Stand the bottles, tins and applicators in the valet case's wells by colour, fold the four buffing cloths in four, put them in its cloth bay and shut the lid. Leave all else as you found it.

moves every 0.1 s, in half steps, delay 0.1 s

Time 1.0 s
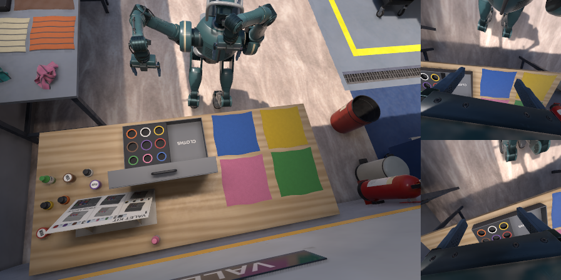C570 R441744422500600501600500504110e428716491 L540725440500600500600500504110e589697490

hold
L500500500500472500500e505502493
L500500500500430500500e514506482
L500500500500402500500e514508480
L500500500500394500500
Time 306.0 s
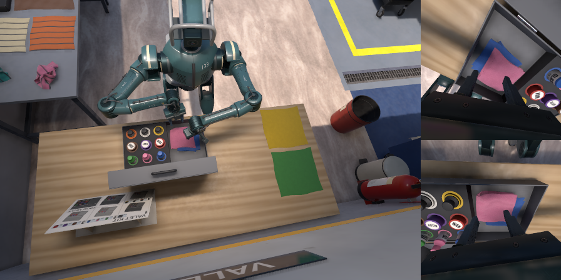C570 R479787373507598481588503547056e403737368 L508787358498600508416503446056e580724383

R526498497505464505500 L570496526500464498500
R526498495503464506500 L565498524500466498500
R526500495503464506500 L561498523500466498500
R526500495503466506500 L557498521500464498500
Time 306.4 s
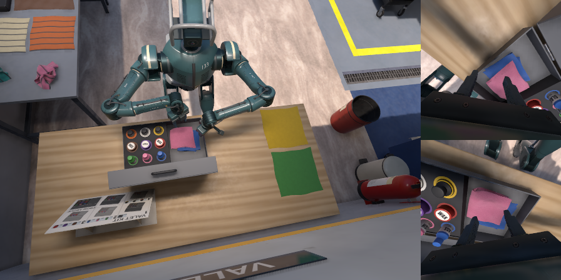C570 R485787373507599485573505568056e408737365 L523787363497600506433503426056e594723391

R526500497504466503500e525494491 L553498520498464496500e544488535
R526500495504464503500 L549500520498464496500e541488535
R525498493503464506500 L545500519500464498500e536492534
R528498495503464506500 L544498515500466498500
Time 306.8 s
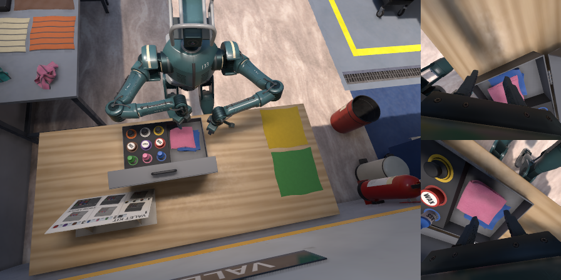C570 R490787372507599490552505585056e414737363 L534787368498600504455502411056e603721398

R528498495502464504500 L544498515500468498500
R528500495504464503500 L540498515500468498500
R527500493505464505500 L538500516498468498500
R527500493503466506500 L540500515498470498500
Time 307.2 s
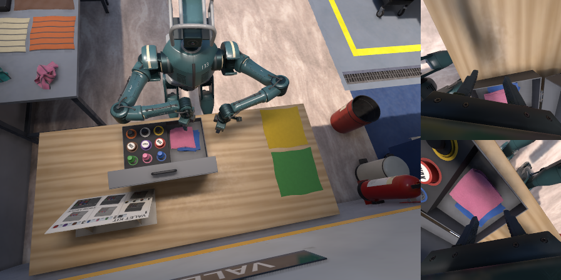C570 R496786370505600495528504596056e420737361 L542786371498600502478502402056e610721405

R527498493503464506500 L540500515500470498500
R528498495503464506500 L540498513500468498500
R527498493504464503500 L540498513498468498500
R525500493502466504500 L540498515498470498500
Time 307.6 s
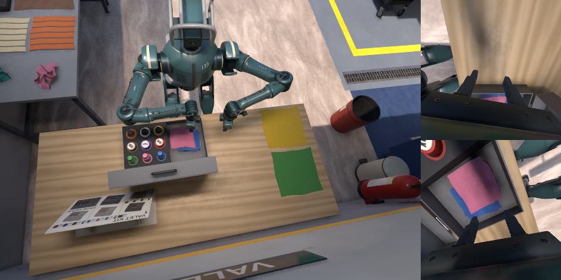C570 R502786369502600498502502600056e427737359 L551786374499600501501501400056e616722413

R520500496502474504500 L530500513500478498500e517498528
R514500496502482504500 L519500508500484500500e508496517
R506500497 L508500503
R502500500500496500500
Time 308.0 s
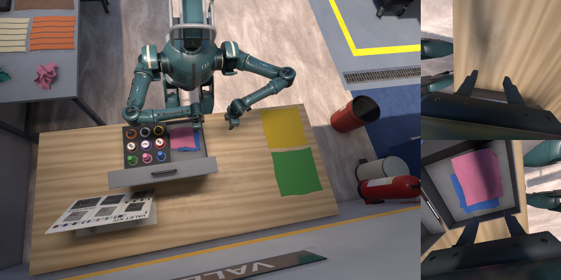C570 R506786368500600501484499599056e432737359 L556786376500600500516500401056e619722418

hold
L500500500
hold
B500501500
B500504500
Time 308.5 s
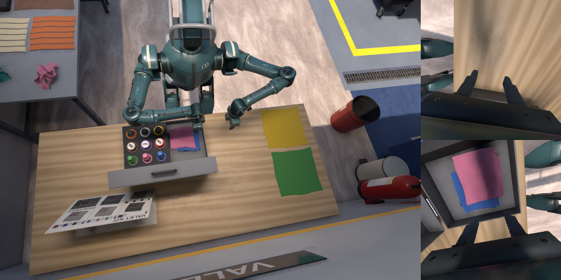C570 R506786368500600500483500599056e432737359 L557786376500600500516500401056e619722418

B500507500
B500510500
B500512500
B501514500
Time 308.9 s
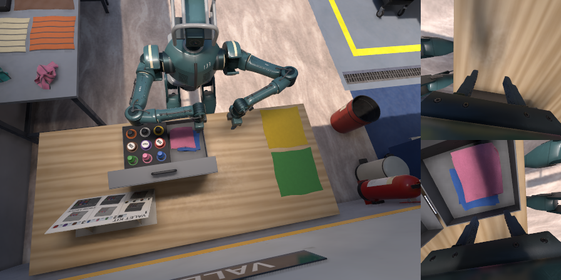C570 R510786369500600500483500599056e435737359 L560786377500600500516500401056e623722418

B501517500
B501520500
B500523500
B500525501
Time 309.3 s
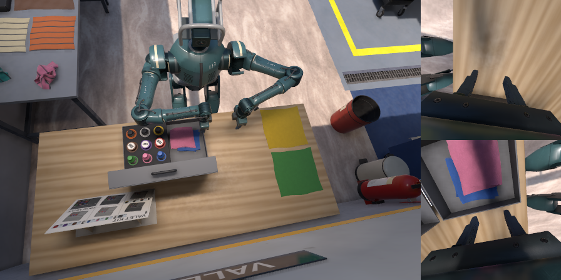C570 R518786370500600500483500599056e443737360 L568786378500600500516500401056e631722419

B501526501
B501528500
B501530500
B501533500
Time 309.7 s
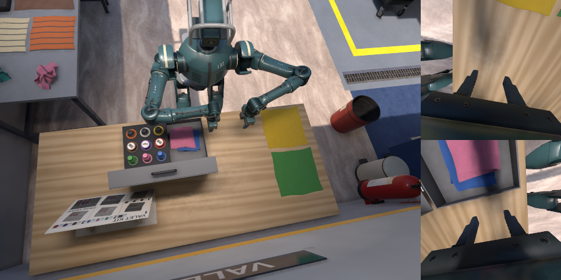C570 R529786371500600500483500599056e455737362 L580786380500600500516500401056e643722421

B501534501
B501535500
B501537500
B501538500
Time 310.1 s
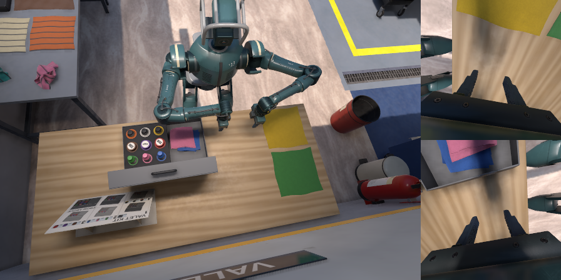C570 R544786373500600500483500599056e470737364 L595786382500600500516500401056e658722423

B501539501
B501540501
B501541500
B501541500
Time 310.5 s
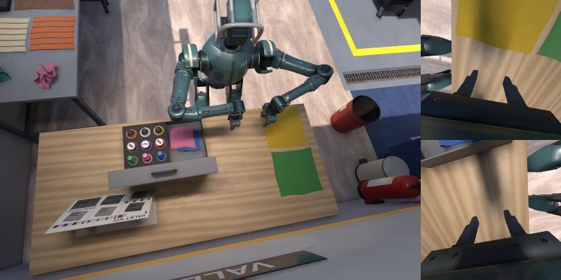C570 R561786376500600500483500599056e487737366 L612786384500600500517500401056e674722426

B501541500
B501541501
B501541501
B501540501
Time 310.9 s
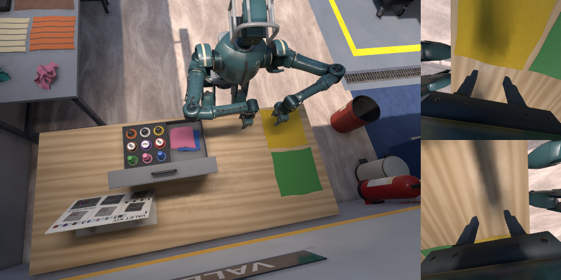C570 R579786378500600500483500599056e504737368 L629786387500600500517500401056e692722429

B501540500
B501540500
B501539500
B501537500
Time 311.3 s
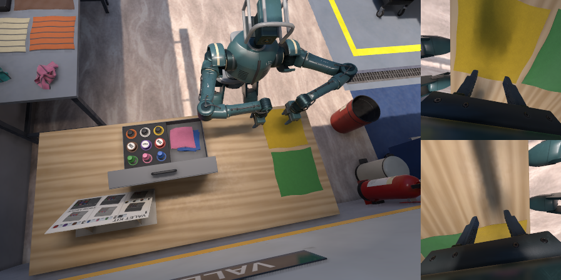C570 R596786381500600500483500599056e521737371 L646786389500600500517500401056e709722431

B501536500
B501535501
B501534501
B500532500
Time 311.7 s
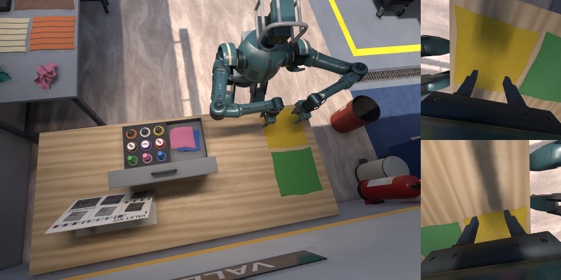C570 R611786383500600500483500598056e536737373 L661786392500600500517500401056e723722433

B500530500
B501528500
B501526501
B501524500
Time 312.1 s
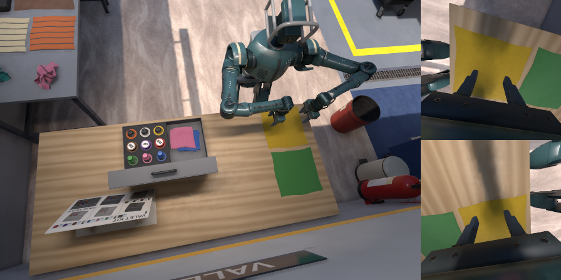C570 R623786384500600500483500598056e548737375 L673786393500600500517500401056e735722435

B500522500
B500519500
B500516500
B501514500
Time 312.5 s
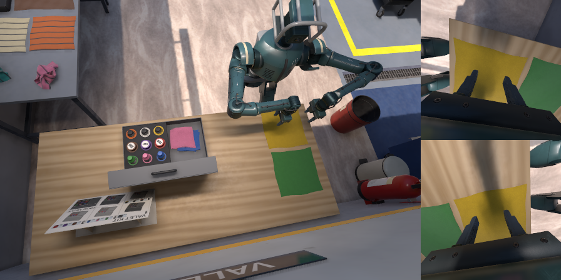C570 R631786386500600500483500598056e556737376 L681786395500600500517500401056e744722437

B501511500
B500509501
B500506500
hold
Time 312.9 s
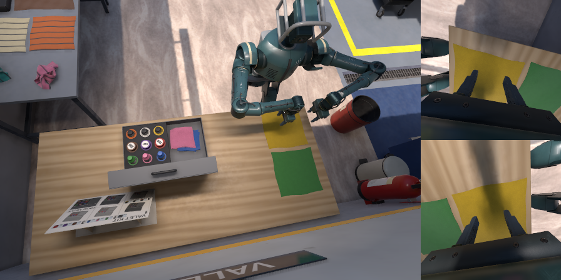C570 R635786386500600500483500598056e561737376 L685786395500600500517500401056e748722437

hold
hold
hold
hold
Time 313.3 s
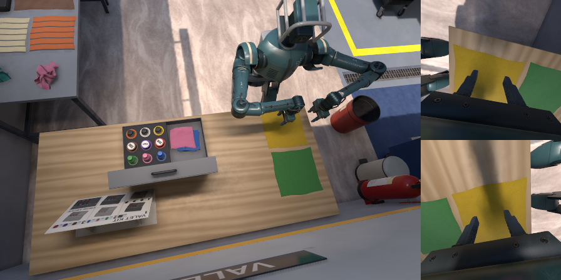C570 R635786386500600500483500598056e560737376 L685786395500600500517500401056e748722437

hold
hold
R498514500 L498516500
R494532501 L494532501
R490554499 L490554501502500500500
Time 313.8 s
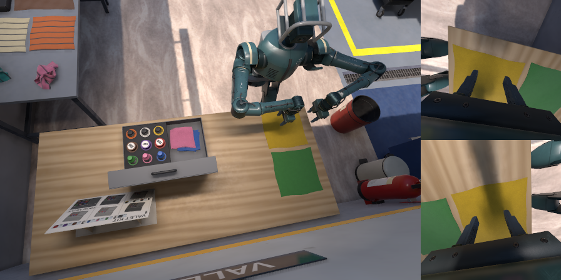C570 R634789386500600500483500598056e560739376 L685789395500600500517500401056e747724436

R488566499 L488566501
R486572500 L486574502502500498500
R486572500 L486574502
R486572502 L486574502502502500500e485524472
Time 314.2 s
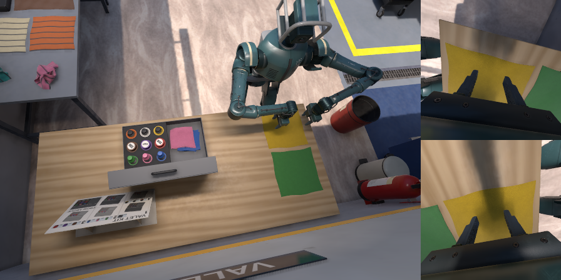C570 R631804386500600500483500598056e557746377 L682804396501600501517501401056e745730431

R488570501 L488570501502502500500
R492560501 L492558501
R496546498 L498546500
R498532500 L500534502
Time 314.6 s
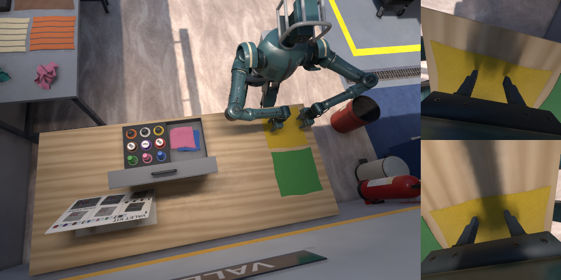C570 R630816387500600501483499598056e555753378 L680817396501600502516502401056e743735426

R500522500 L500524500
R500516500 L500514498
R500510500 L500510500
R500508500
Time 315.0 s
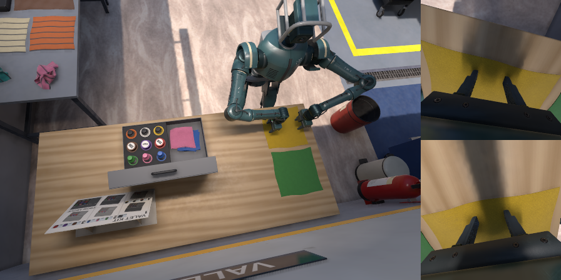C570 R630819387500600500483500598056e556755379 L680820396501600502516501401056e742736426

hold
hold
R500508500500500500493 L500508500500500500494
hold
hold
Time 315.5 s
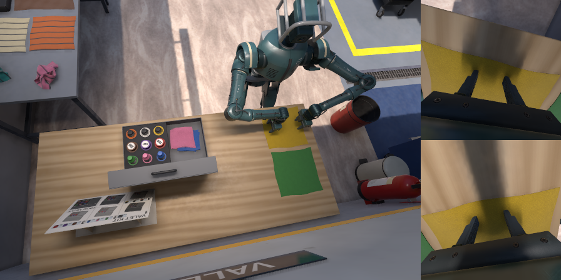C570 R630819387500600500482500598050e556755379 L680820396501600501516501401051e742736426

hold
R500508498500500500494 L502508500502500500493
hold
hold
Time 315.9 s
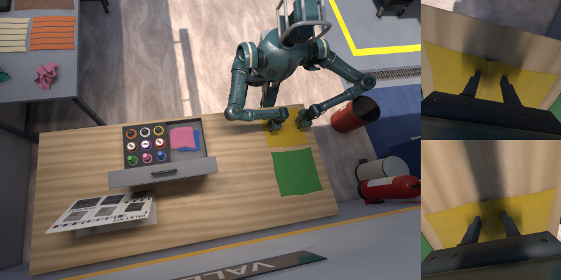C570 R630819387500600500482500598044e556755379 L680820396501600502516502401044e742736425

hold
R500508498500500500494 L500508502500500502494
hold
hold
hold
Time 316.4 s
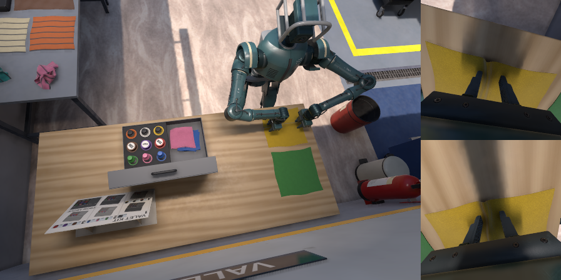C570 R630819387500600500482500598038e556755379 L680820396501600501516501401038e743737426

R500508500500500500493 L502508500502498500494
hold
hold
hold
R500508498500500500494 L502508502500500500494
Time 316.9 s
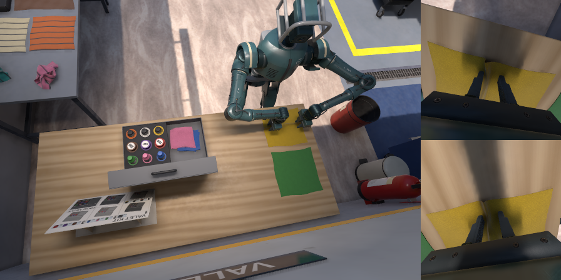C570 R630819387500600500482500598032e556755379 L680820396501600502517502401032e742737426

hold
hold
hold
R498508500500500500494 L500508500502500500494
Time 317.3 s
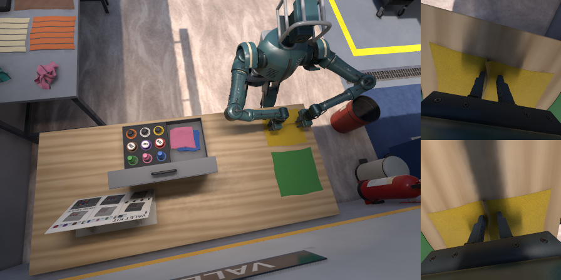C570 R630819387500600500482500598026e556755379 L680820396501600501516501401026e742737426

hold
hold
hold
R500508498500500500494 L502508502500500500493
hold
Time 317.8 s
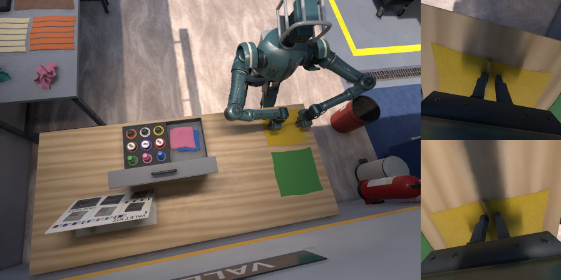C570 R630819387500600500482500598016e556755379 L680820396501600502516501401017e742737426

hold
L502508500
R500508498500502502494 L502508500502500502495
hold
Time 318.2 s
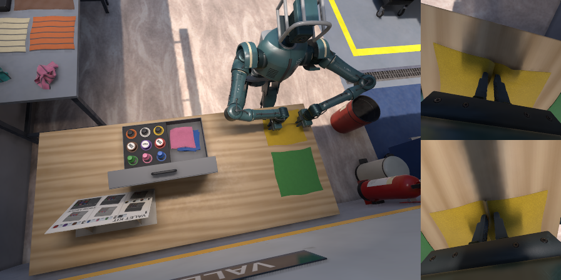C570 R630819387500600500482500598009e556755379 L680820396501600502516502401010e742737426

R498508500500500500497 L502508500500500500497
hold
R498508500502500500497 L502508500500500500497
hold
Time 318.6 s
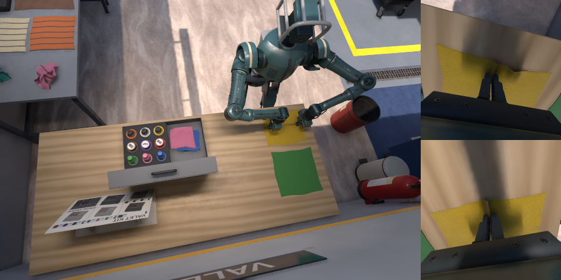C570 R630819387501600500482500598004e555755379 L680820396501600502516501401003e742737426

hold
hold
hold
R500510498500500502504 L502508498502500500504
hold
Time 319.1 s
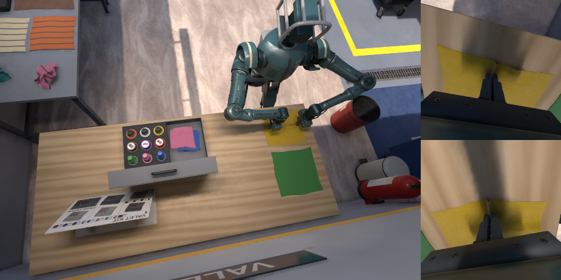C570 R630819387501600501482499598004e555755379 L680820396501600502516502401003e742737426

hold
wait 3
R498500500e502490498 L502496498
R498488500 L502484498
R500470500 L502468500
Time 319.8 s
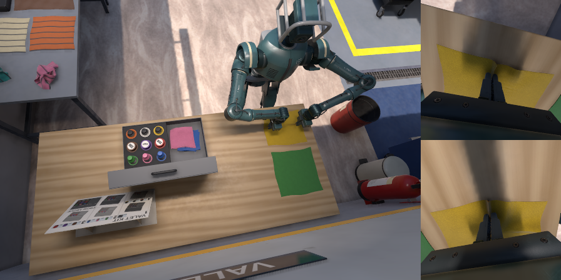C570 R630818387500600501482499598003e555753378 L680819396501600502516502401003e743736426

R500456500500500500504 L500454502
R500450500 L498450502
R500450504 L498450502500500500500e505470509
R499450506 L499450506
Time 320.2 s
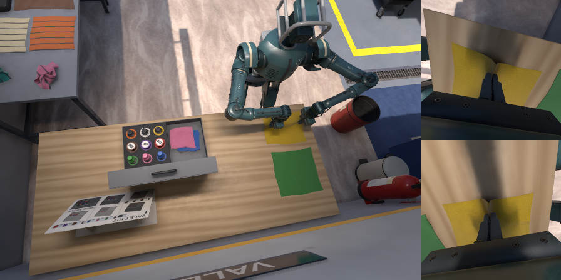C570 R630810387500600501482499598002e555748378 L680810396501600502516502401003e744731428

R499450508 L499450508
R499452510 L497452510
R499452510 L499452510
R497452510 L497452510
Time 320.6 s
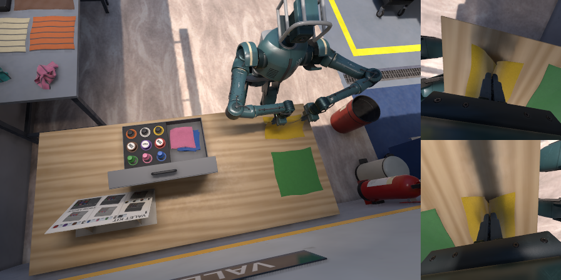C570 R629799388500600501482499598002e555743377 L680799398501600502516502401003e745726431

R497452510 L497452510
R499452510 L499450510
R499452510 L499454510e502476514
R499462508 L499464508e499478510
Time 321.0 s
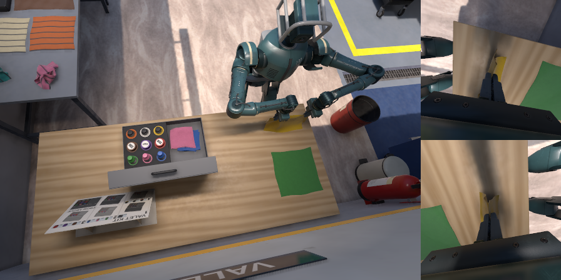C570 R629789391500600501482499598002e555738377 L680789400501600502516502401003e745722433

R498476504 L499476506
R500488502 L498488502
hold
hold
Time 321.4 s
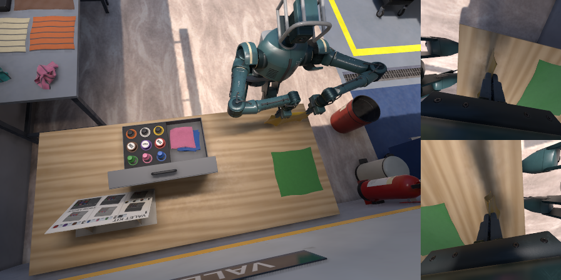C570 R629784392500600501482499598002e555736377 L680784401501600502516502401003e745720434

hold
R500502500
hold
R500502500
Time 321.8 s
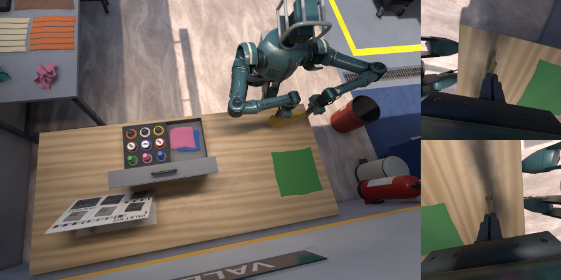C570 R629784392500600501482499598002e555736377 L680784401501600502516502401003e745720434

R500502500
R500502500
hold
hold
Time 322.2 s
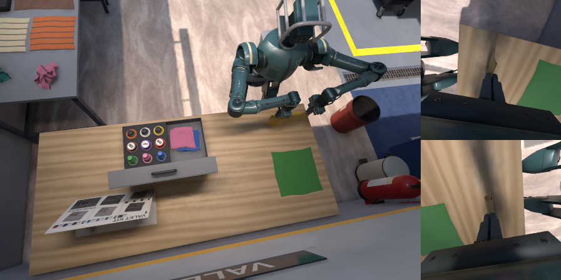C570 R629784392500600501482499598002e555737377 L680784401501600502516502401003e745720434

hold
hold
hold
hold
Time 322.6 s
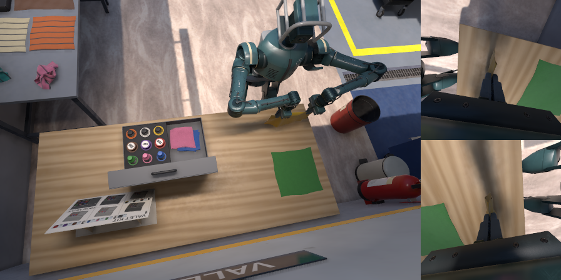C570 R629784392500600501482499598002e555737377 L680784401501600502516502401003e745720434

hold
hold
hold
hold
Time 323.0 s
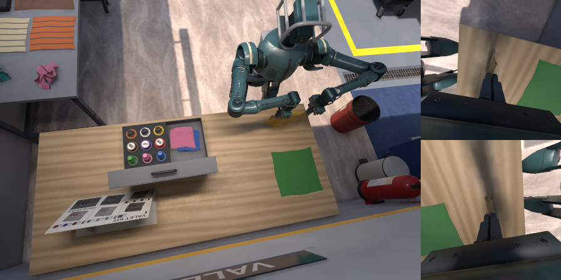C570 R629784392500600501482499598002e555737377 L680784401501600502516502401003e745720434

hold
hold
hold
hold
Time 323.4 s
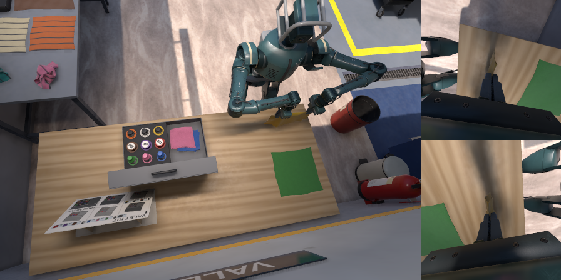C570 R629784391500600501482499598002e555737377 L680784401501600502516502401003e745720434

R501506494 L501506494
R502514486502500500500 L504514485502500502500
R503522475506500501500 L505522477506500501500
R504526469506502501500 L507526471508500501500
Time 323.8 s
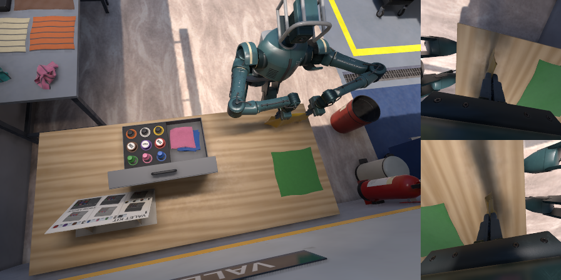C570 R629787389500600503482497598002e555738377 L680787398500600504516504401003e745722433

R506528467508500501500 L506528467508500501500
R506528467510500503500 L506528467510500501500
R504528467512500503500 L506528467510500503500
R504528469512500503500e508510499 L506528467512500503500
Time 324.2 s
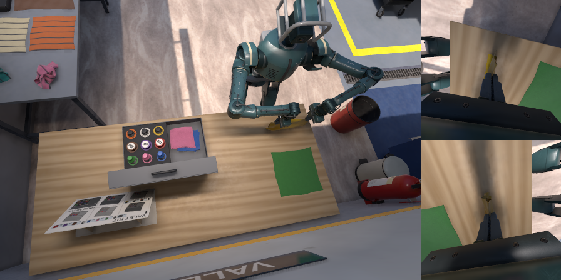C570 R630793382498599510482490598002e557743377 L681793391499599512516512402003e742725428

R506528469514500502500 L506528467514500502500
R506526467514500502500 L506526467514500502500
R504528469514500502500 L506528469512500503500
R504528469512500501500 L505530471512500503500
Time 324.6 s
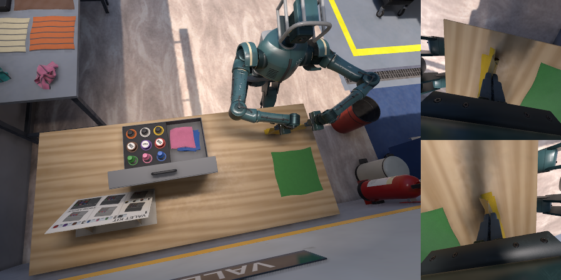C570 R632799375496598521483479596002e560746377 L682799384497598522516522404003e738729422

R505530471512500501500 L505530471512500503500
R504530469512500503500 L506530469512500501500e475512473
R504530469512500503500 L506530469512500501500
R505530471512500503500 L504530469512500503500
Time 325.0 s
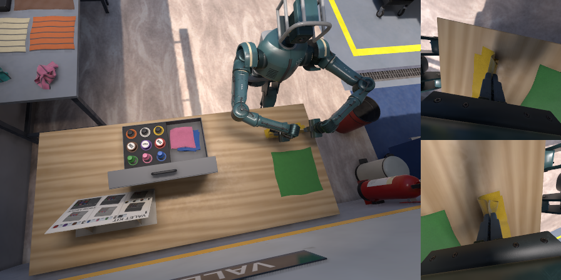C570 R633805369495595530483470594002e565750377 L684805378496595531515531406003e733732416

R505532473510500503500 L505532473512500503500
R505532471510500503500 L507532473510500501500
R505532471510500503500 L507532473510500501500
R503530473510500501500 L505530473510500501500
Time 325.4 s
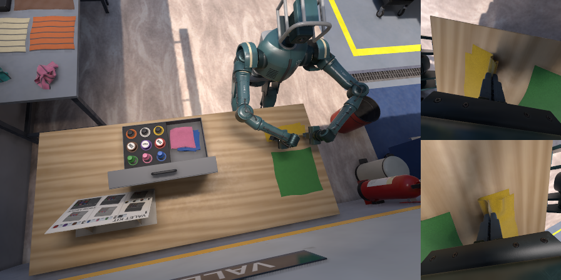C570 R634812363493592538484461591002e572753377 L685812372494592540515540410003e727738411

R502524480508500501500 L503524477508500501500
R500516486 L502516486
R501508494 L501508494502500500500
R502502498500500500500
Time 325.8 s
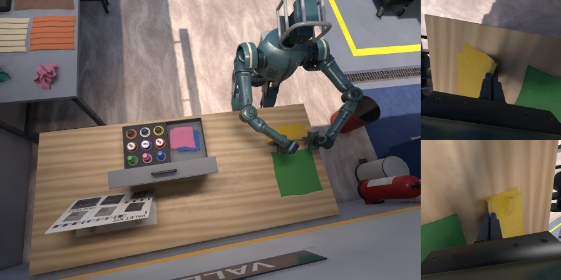C570 R634815360493591542484458589002e576755378 L685816369494590543515544411003e723742408

R500500500
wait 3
L502500500
R500498498 L502498500
hold
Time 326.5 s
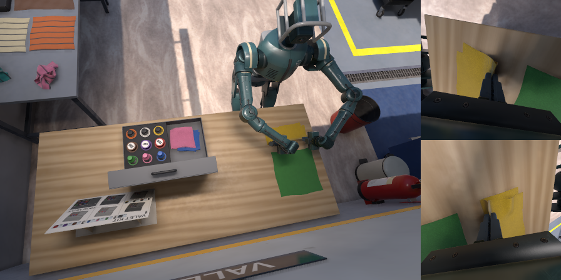C570 R634815360493591542484457589002e576756378 L685815369494590543515544411003e723742408

hold
R500500500500500502500
hold
R500500500500500500522 L502500500500500500522
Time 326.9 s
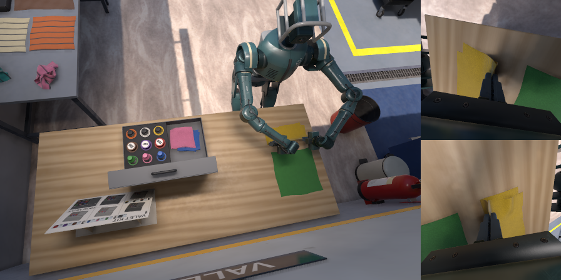C570 R634815359492590542484457589002e577755378 L685815369494590543515544411003e723742408

hold
L500500500
hold
hold
